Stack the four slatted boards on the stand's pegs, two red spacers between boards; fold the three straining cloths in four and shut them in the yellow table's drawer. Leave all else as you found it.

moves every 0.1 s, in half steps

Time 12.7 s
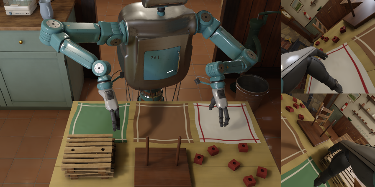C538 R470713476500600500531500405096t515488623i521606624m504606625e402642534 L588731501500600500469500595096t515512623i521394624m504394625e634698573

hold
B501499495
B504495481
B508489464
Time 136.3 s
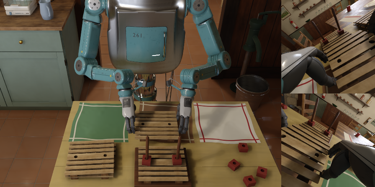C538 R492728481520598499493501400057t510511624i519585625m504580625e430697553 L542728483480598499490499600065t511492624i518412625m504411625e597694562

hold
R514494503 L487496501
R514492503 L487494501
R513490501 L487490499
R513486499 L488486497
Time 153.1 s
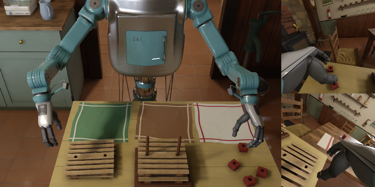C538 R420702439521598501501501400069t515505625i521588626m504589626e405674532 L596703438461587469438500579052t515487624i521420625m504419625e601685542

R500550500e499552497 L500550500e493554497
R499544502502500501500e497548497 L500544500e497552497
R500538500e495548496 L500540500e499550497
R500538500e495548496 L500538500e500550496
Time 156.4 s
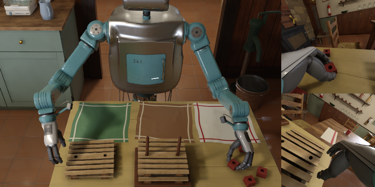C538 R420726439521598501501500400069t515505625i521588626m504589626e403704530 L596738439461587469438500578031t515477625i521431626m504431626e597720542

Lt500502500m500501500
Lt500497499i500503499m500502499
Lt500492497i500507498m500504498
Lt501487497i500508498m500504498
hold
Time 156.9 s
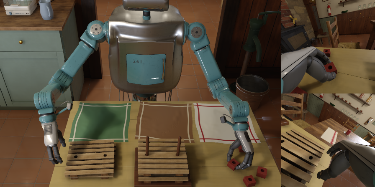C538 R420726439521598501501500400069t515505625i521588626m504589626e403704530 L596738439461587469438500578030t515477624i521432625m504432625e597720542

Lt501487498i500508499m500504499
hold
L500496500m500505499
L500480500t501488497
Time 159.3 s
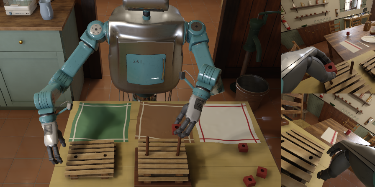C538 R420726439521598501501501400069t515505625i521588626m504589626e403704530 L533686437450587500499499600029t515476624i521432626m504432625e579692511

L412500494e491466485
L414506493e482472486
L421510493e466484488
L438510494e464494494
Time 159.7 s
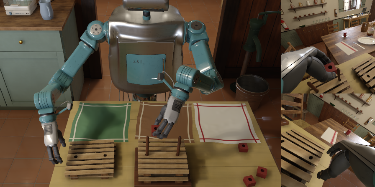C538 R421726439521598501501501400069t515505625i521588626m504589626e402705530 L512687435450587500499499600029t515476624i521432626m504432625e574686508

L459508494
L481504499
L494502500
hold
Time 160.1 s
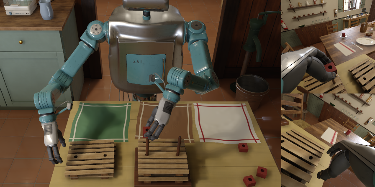C538 R421726439521598501501500400069t515505625i521588626m504589626e403704530 L507688434450587500499499600029t515476624i521432626m504432625e570686507

hold
hold
L503504499
L503508499
L501512498
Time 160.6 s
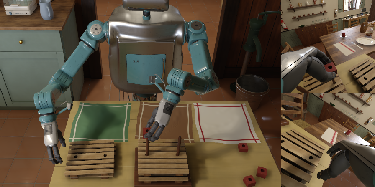C538 R421726439521598501501500400069t515505625i521588626m504589626e403704530 L507689434450587500499500600029t515476624i521432626m504432625e570686507

L500512500
L500512500
L500512500
L500512500
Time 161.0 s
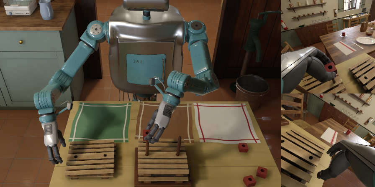C538 R421726439521598501501500400069t515505625i521588626m504589626e403704530 L507692434450587500499500600029t515476624i521432626m504432625e571688508

L500510500
L500510500
L500512500
L500512500
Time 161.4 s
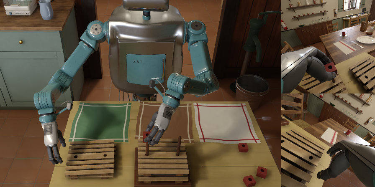C538 R420726439521598501501500400069t515505625i521588626m504589626e402704530 L507695434450587500499500600029t515476624i521432626m504432625e571689508

L500512500
L500512500
L500512500
L500510500
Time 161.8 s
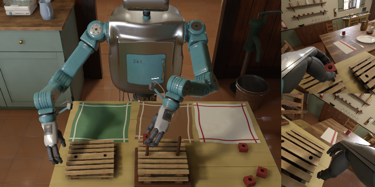C538 R420726439521598501501500400069t515505625i521588626m504589626e402704530 L507697434450587500499500600029t515476624i521432626m504432625e571691509

L500510500
L500512500
L500512500
L500512500
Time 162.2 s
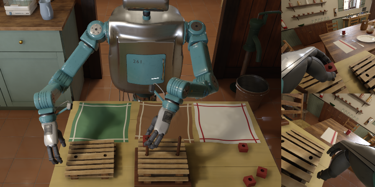C538 R420726439521598501501500400069t515505625i521588626m504589626e402704530 L507700434450587500499500600029t515476624i521432626m504432625e571692510

L500512500
L500510500
L502510501
L500512500
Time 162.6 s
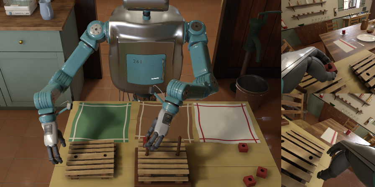C538 R420726439521598501501500400069t515505625i521588626m504589626e402704530 L507702434450587500499500600029t515476624i521432626m504432625e571693510

L500512500
L500512500
L500512500
L500510500
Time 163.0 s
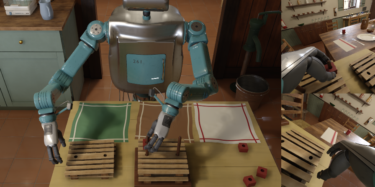C538 R420726439521598501501500400069t515505625i521588626m504589626e402704530 L507705434450587500499500600029t515476624i521432626m504432625e571695511

L500510500
L500512500
L501512498
L501512498
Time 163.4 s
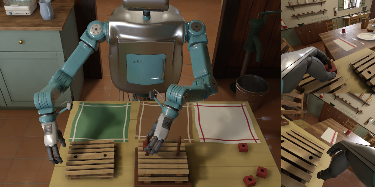C538 R420726439521598501501500400069t515505625i521588626m504589626e402704530 L507707434450587500499500600029t515476624i521432626m504432625e572696511

L500512500
L500512500
L500510500
L500510500
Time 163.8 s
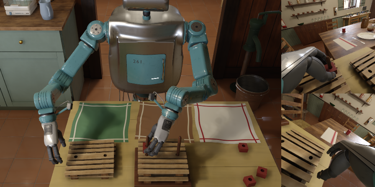C538 R420726439521598501501500400069t515505625i521588626m504589626e402704530 L507710434450587500499500600029t515476624i521432626m504432625e572697512

L500512500
L500512500
L500512500
L500512500
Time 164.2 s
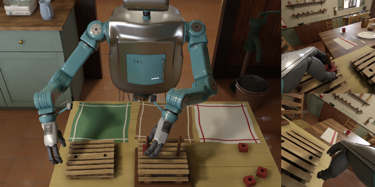C538 R420726439521598501501500400069t515505625i521588626m504589626e402704530 L507712434450587500499500600029t515476624i521432626m504432625e572698513

L500512500
L500510500
L500510500
L500512500
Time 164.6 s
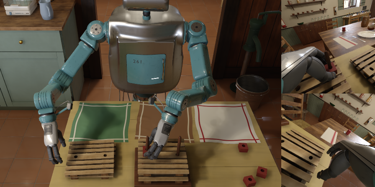C538 R420726439521598501501500400069t515505625i521588626m504589626e402704530 L507715434450587500499500600029t515476624i521432626m504432625e572700513

L500512500
L500510500
L500510500
L500508500
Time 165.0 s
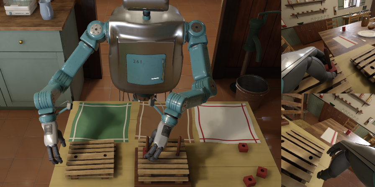C538 R420726439521598501501500400069t515505625i521588626m504589626e402704530 L507717434450587500499500600029t515476624i521432626m504432625e572701514

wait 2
L500504500t500492499i500505499m500503499
Lt500498500i500501500m500501500
Lt500501500i500499500m500499500
Lt500501500i500498500m500498500
Lt500502500i500498500m500498500
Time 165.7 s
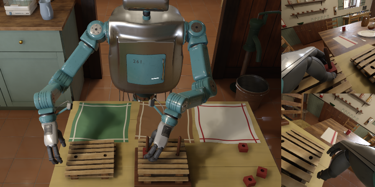C538 R420726439521598501501500400069t515505625i521588626m504589626e402704530 L507717434450587500499500600033t515478624i522431626m504431625e572701514

Lt500502500i500497500m500497500
Lt500507500i500492500m500491500
L500500500t500509500i500490500m500486500
Lt500506500m500486500
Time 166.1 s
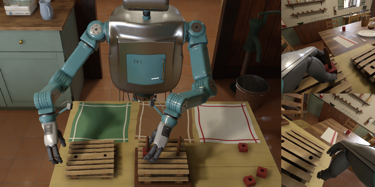C538 R420726439521598501501500400069t515505625i521588626m504589626e403704530 L507717434450587500499500600046t515484624i522423626m504424625e572701514

Lm500490500
hold
hold
Lm500503500
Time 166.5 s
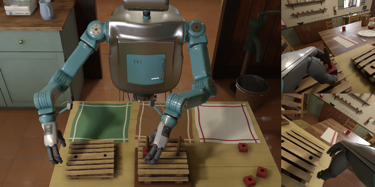C538 R420726439521598501501500400069t515505625i521588626m504589626e402704530 L507717434450587500499500600055t515487624i522419626m504414625e572701514

Lm500505500
hold
Lm500504500
hold
Lm500504500
Lm500505500
L499494502
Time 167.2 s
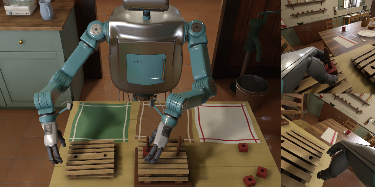C538 R421726439521598501501500400069t515505625i521588626m504589626e402704530 L507717434450587500499500600054t515487624i522419626m504417626e572701514

L499476502m500506500
L501450503
L507424503m500500499
L514410503m500498500
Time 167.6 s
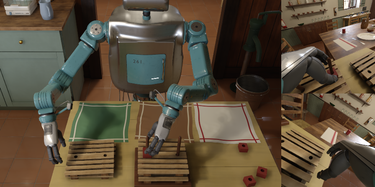C538 R420726439521598501501500400069t515505625i521588626m504589626e402704530 L508704434450587499499500600051t515487624i522419626m504422625e572697512

L522410509m500497500
L533422514e529464488
L554444516e547472496
L574464515500502500500
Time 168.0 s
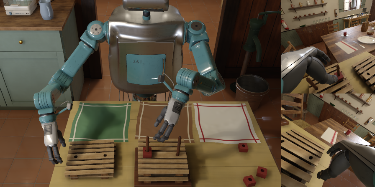C538 R420726439521598501501500400069t515505625i521588626m504589626e402705530 L515691437450587499498500600052t515487624i522419626m504420625e578689509

L591474516500504500500
L601482518500504500500
L603490519500504500500
L600496520500504500500
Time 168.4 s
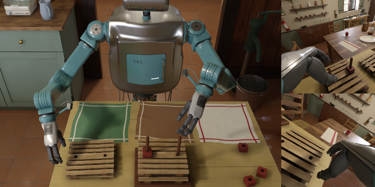C538 R421726439521598501501500400069t515505625i521588626m504589626e402704530 L539686441450587500501501600052t515487624i522419626m504420625e592690514

L597504521
L596510520503502499500
L597516523503504499500
L597522523
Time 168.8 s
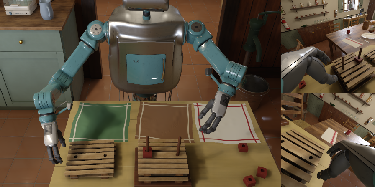C538 R420726439521598501501500400069t515505625i521588626m504589626e402704530 L560689446450587502504500600052t515487624i522419626m504420625e605692522

L596526524500502500500
L596530524
L593534526500502500500
L590538524
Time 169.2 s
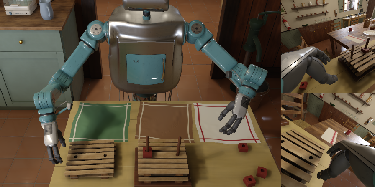C538 R420726439521598501501500400069t515505625i521588626m504589626e402704530 L581695452450587502505501600052t515487624i522419626m504420625e615694533

L585540524
L579542524
L573544523
L566550523
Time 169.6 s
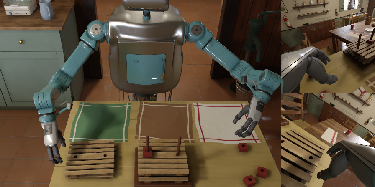C538 R420726439521598501501500400069t515505625i521588626m504589626e402704530 L596704456450587502505501600052t515487624i522419626m504420625e622696543

L564560524
L560572523
L550582521
L538590518
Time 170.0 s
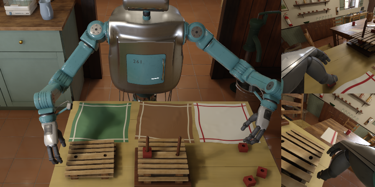C538 R421726439521598501501500400069t515505625i521588626m504589626e402704530 L609721462450586502505500600052t515487624i522419626m504420625e624700551

L520590510
L507582503
L500564500
L500542500
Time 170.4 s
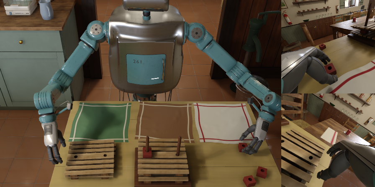C538 R420726439521598501501500400069t515505625i521588626m504589626e402704530 L611737462450586502505500600052t515487624i522419626m504420625e621706554

L500520500
hold
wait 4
L498498499
hold
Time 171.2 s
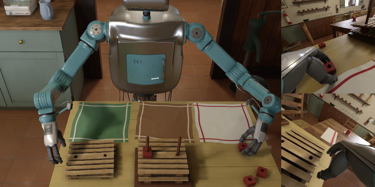C538 R420726439521598501501500400069t515505625i521588626m504589626e402704530 L611738462450587502505500600052t515487624i522419626m504420625e621707554

hold
L501500498t500499500i500501500m500501500
L502500496t500493500i500507500m500507500
L502500496t500488500i500512500m500512500
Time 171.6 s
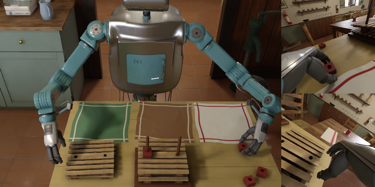C538 R420726439521598501501500400069t515505625i521588626m504589626e402704530 L611738462450587502505500600045t515483624i522423626m504424625e620706553

Lt500488500i500513500m500512500
L500500500t500490500i500507500m500505500
Lt500501500
Lt500496498i499505498m500501499
Lt501491498i499508498m500503499
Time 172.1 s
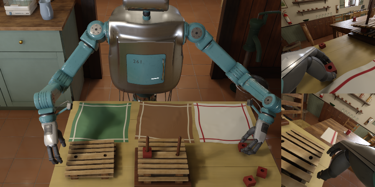C538 R420726439521598501501500400069t515505625i521588626m504589626e402704530 L611738462450587502505500600032t515478625i521432626m504431625e620706553

Lt501487497i499509498m500504499
hold
Lt501486497i500510498m500505499
hold
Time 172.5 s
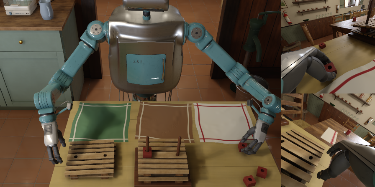C538 R420726439521598501501500400069t515505625i521588626m504589626e402704530 L611738462450587502505500600030t515476624i521432626m504432625e620706553

L500496500
L500480500
L500460500
L500440500
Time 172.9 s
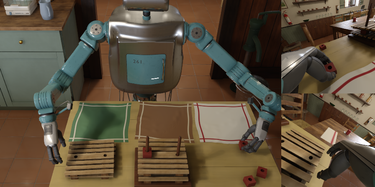C538 R421726439521598501501500400069t515505625i521588626m504589626e402704530 L611735462450587502505500600029t515477624i522433626m504432625e621705553

L496428498
L483428493
L469434487
L452438480
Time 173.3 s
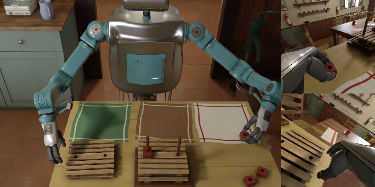C538 R420726439521598501501500400069t515505625i521588626m504589626e402704530 L608719460450587502505500600029t515477624i522433626m504432625e623700550

L439442475500498500500
L428446470
L422448470500498500500
L420452469499496502500
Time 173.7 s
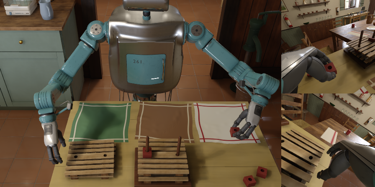C538 R420726439521598501501501400069t515505625i521588626m504589626e402704530 L593707454451587502503500600029t515477624i522433626m504432625e620698542

L418456468499496502500
L422460468
L426464469500498500500
L426468469500496500500
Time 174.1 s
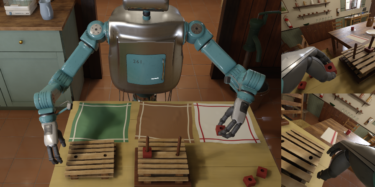C538 R420726439521598501501501400069t515505625i521588626m504589626e402704530 L576698447450587501501500600029t515477624i522433626m504432625e613696531

L425470467
L425472467
L422476468500498500500
L421480472
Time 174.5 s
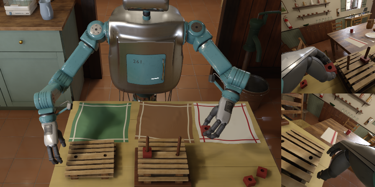C538 R420726439521598501501501400069t515505625i521588626m504589626e402704530 L561692441450587500500500600029t515477624i522433626m504432625e603692521

L421484476497498501500
L421488481
L424490486
L439494490
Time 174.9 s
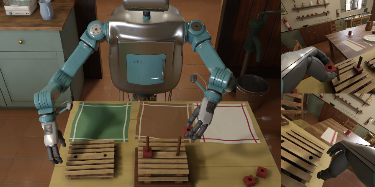C538 R421726439521598501501500400069t515505625i521588626m504589626e402704530 L542689436450586499499500600029t515477624i522433626m504432625e592690514

L459496494
L480498496
L494500498500500500500
hold
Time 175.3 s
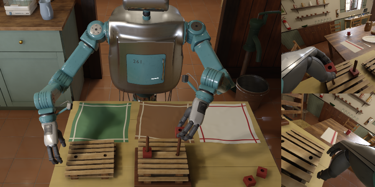C538 R420726439521598501501500400069t515505625i521588626m504589626e402704530 L536688435450586499499500600029t515477624i522433626m504432625e589689512

L502500501
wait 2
L500502500
L501508498
L501510498
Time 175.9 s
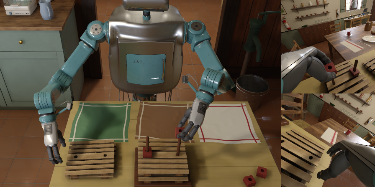C538 R420726439521598501501500400069t515505625i521588626m504589626e402704530 L536689435450587499499500600029t515477624i522433626m504432625e589690513

L501512498
L500512500
L500512500
L500510500
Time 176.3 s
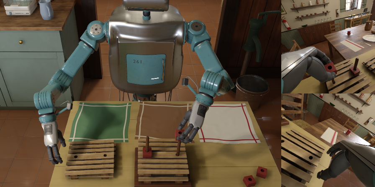C538 R420726439521598501501500400069t515505625i521588626m504589626e402704530 L536692435450587499499500600029t515477624i522433626m504432625e589691513

L500510500
L500512500
L500512500
L500510500
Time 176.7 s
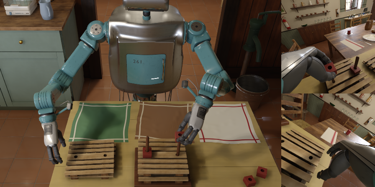C538 R420726439521598501501500400069t515505625i521588626m504589626e402704530 L536694435450587499499500600029t515477624i522433626m504432625e589692514

L500510500
L500512500
L500512500
L500512500
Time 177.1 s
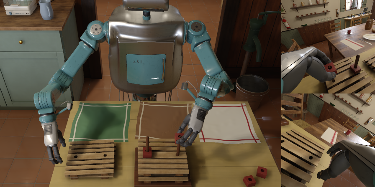C538 R420726439521598501501500400069t515505625i521588626m504589626e402704530 L536697435450587499499500600029t515477624i522433626m504432625e589694515

L500512500
L500510500
L500510500
L500512500
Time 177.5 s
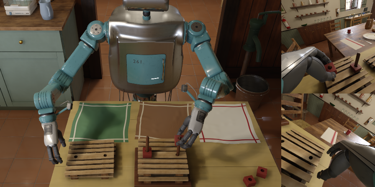C538 R420726439521598501501500400069t515505625i521588626m504589626e402704530 L536699435450586499499500600029t515477624i522433626m504432625e590695515

L500512500
L500512500
L500512500
L500510500
